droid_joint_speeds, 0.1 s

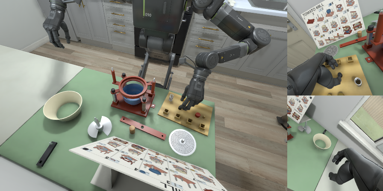R joints 122 88 -111 125 71 -66 41, 412 -373 231, 0 0 -100, 100 -1 0, 34, tips 15 22 124, 24 71 125, 7 71 125, -10 40 66, -22 39 60. L joints 32 66 -48 122 35 -59 71, 436 266 59, 4 -22 -97, -99 -17 0, 32, tips 15 -23 124, 24 -71 125, 6 -70 125, -10 -40 66, -21 -39 60. Torso joints 271. Base. Camera 866 191 562, -62 -19 -76, -32 95 3

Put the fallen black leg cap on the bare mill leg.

[0.00, 0.00, 0.00, 0.00, 0.00, 0.00, 0.00, 0.65, 0.000, 0.000, 0.000, 0.000, 0.000, 0.000, 0.000, 0.000, 0.000, 0.000, 0.000, 0.000, 0.000, 0.000, 0.000, 0.16, -0.35, -0.17, 0.03, -0.40, -0.79, 0.05, 0.70, 0.000, 0.000, 0.000, -0.010, -0.027, -0.001, 0.000, 0.000, 0.000, 0.000, 0.000, 0.000, 0.000, 0.000, 0.000, 0.000, 0.000, 0.000, 0.00]
